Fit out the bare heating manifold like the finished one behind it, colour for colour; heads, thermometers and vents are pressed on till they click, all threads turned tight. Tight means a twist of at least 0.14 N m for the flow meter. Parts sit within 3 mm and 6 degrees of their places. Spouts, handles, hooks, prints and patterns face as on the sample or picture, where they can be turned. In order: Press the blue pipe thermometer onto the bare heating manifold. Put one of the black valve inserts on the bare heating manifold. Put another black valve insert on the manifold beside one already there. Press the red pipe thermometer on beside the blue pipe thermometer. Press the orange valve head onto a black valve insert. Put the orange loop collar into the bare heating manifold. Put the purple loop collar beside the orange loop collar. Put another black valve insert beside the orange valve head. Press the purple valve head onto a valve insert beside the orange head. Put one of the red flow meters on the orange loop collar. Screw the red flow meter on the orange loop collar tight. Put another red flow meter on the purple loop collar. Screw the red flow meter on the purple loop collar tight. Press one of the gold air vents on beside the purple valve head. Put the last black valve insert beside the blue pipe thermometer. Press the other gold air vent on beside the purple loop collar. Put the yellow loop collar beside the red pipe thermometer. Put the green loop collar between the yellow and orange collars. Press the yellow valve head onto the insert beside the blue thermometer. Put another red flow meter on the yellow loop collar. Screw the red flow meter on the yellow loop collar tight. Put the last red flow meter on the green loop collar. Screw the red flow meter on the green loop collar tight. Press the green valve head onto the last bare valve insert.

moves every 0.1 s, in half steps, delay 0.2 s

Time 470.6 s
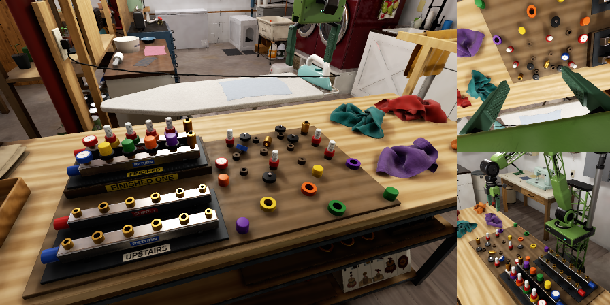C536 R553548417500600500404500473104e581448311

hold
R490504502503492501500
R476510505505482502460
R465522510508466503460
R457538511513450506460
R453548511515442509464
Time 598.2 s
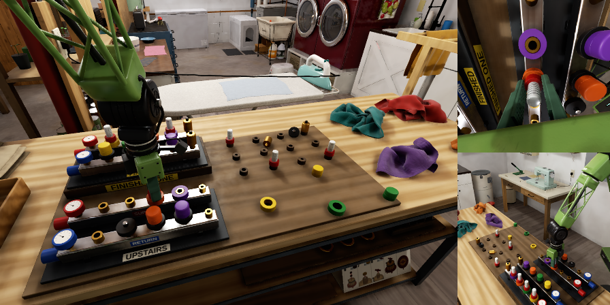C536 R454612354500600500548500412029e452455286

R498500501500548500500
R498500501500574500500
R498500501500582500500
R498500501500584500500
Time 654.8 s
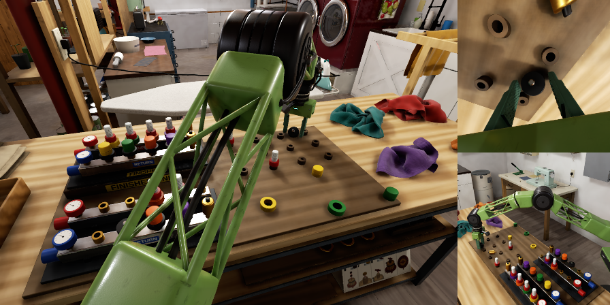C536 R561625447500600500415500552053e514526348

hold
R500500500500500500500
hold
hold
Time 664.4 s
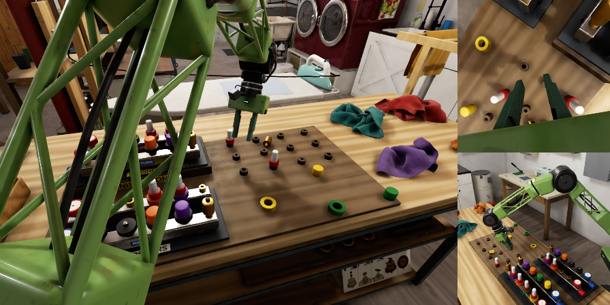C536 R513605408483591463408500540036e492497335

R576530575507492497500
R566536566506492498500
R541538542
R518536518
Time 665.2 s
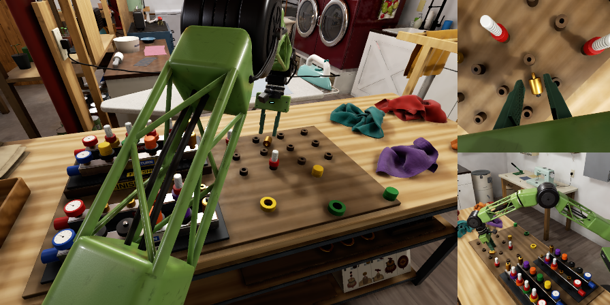C536 R533616428488594467406499533036e502517347

hold
hold
R499490498488500503500
R498482494475500508500
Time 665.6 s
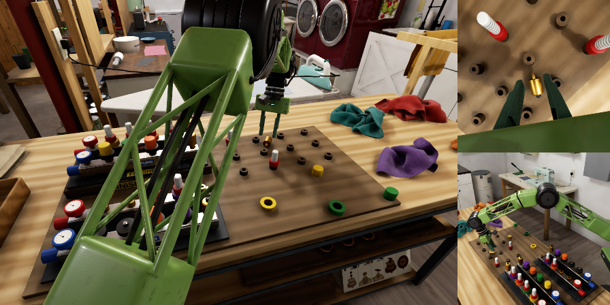C536 R533617428488594468406499533036e502518347

R498482496466500512500
R500482494464500512500
R501498497475500508500
R501514497
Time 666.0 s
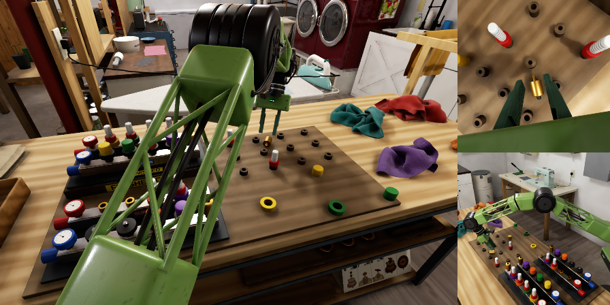C536 R532613427484587454406500533036e504527353

R499514498
R500512500
R500506500
hold
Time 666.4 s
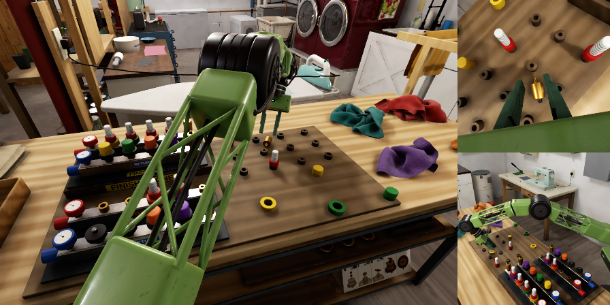C536 R533614427481581445406500533036e505536357

R500500500
hold
R500504500
R498520496
R500538494
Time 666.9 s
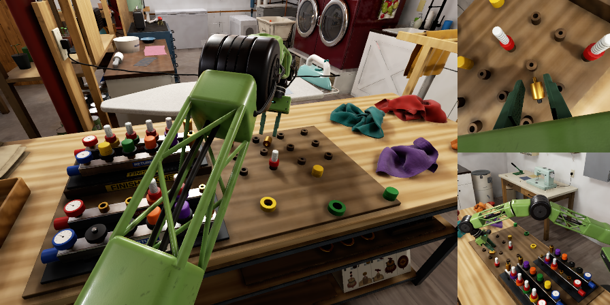C536 R533615427481581445406500533036e505536357

R500542496498498501500
R500536500
R498526501500500500500
R500516500500500500480
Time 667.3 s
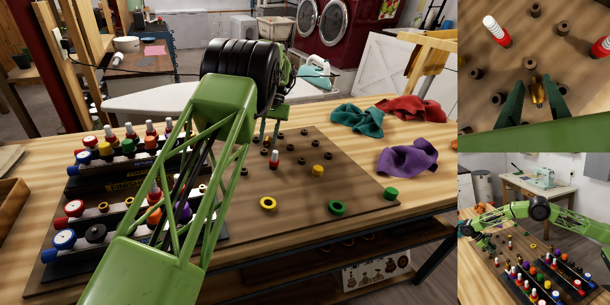C536 R532623426481581444405500532036e506538358

hold
hold
hold
hold
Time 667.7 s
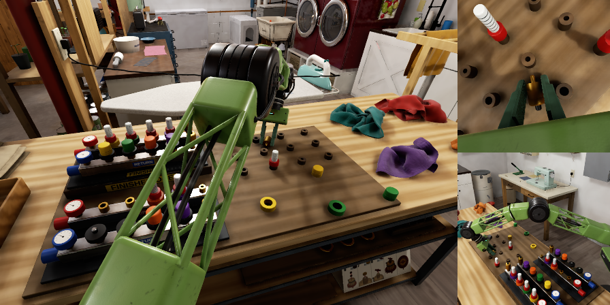C536 R532626426481581444405500532027e506540359

hold
R500498500
R500492500
R498484496502498499500
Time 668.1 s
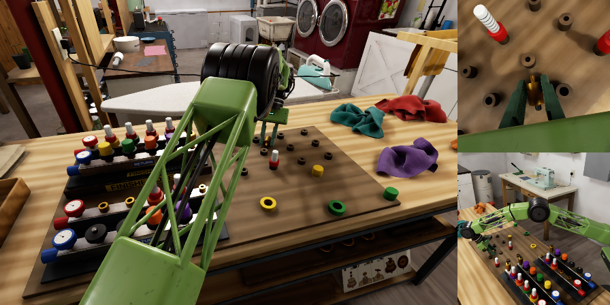C536 R532625426481581444405500532026e506540359

R491476484512490497500
R482470471521480494500
R476470462527472493500
R473480461530466494500
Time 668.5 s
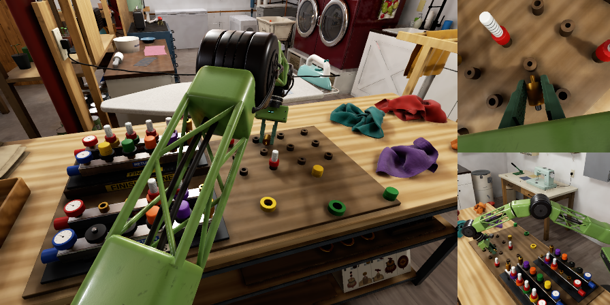C536 R531622424485584447404500527026e504534356

R471484460533464495500
R467482457536464498500
R465486456538462502500
R462484453541460505500
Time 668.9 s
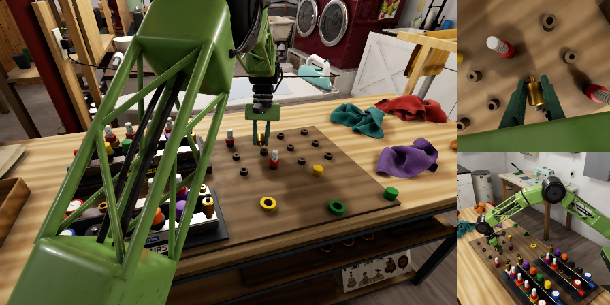C536 R525618415499594466400500502026e495507342

R454482452542456507500
R454480452539458510500
R456482455536462514500
R462484459532464515500
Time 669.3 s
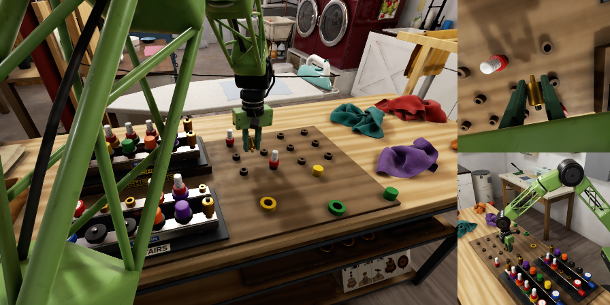C536 R516615405502600496404500471026e487484323

R463484463528468515500
R466486469523472514500
R465486467521472515500
R467486466520472518500
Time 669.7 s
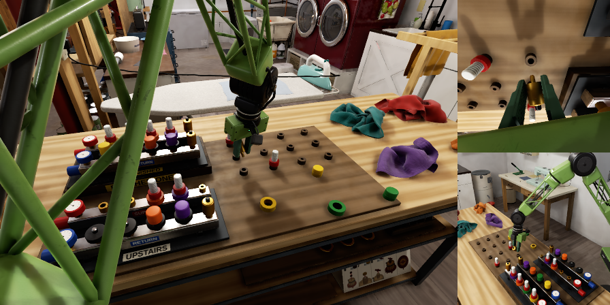C536 R508612396490598517415500448026e485471307

R466486464520472518500
R464484465520472518500
R460482460520470522500
R456482455519466527500
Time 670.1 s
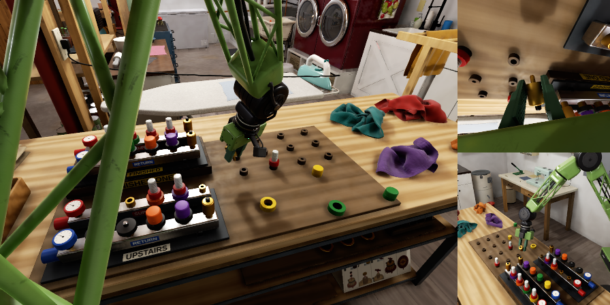C536 R500609388474592528427500432026e487466299

R453478448520462529500
R446476442522458532500
R441476435519456537500
R441480429517456541500
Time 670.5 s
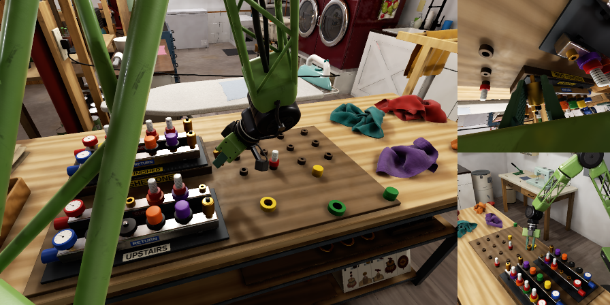C536 R491604378450581531447500415026e490463293

R450490434512460536500
R469514456506476521500
R485528478
R494524491
